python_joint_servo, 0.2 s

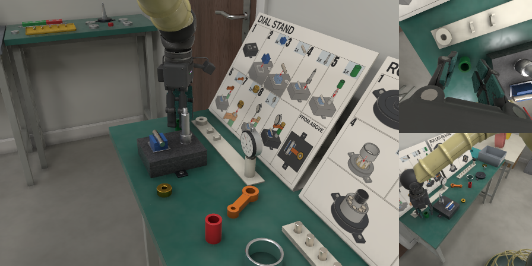R joints 123 10 47 88 -52 -61 94, 788 50 49, 0 0 -100, -62 -78 -1, 44. Torso joints 487. Camera 450 -730 460, 39 79 -48, 89 -45 -1
arm.servo_j([2.142, 0.181, 0.827, 1.544, -0.899, -1.061, 1.634])
arm.gripper.move(0.044)
torso.move(0.487)

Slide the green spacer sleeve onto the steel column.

arm.servo_j([2.121, 0.181, 0.827, 1.549, -0.922, -1.045, 1.647])
torso.move(0.488)
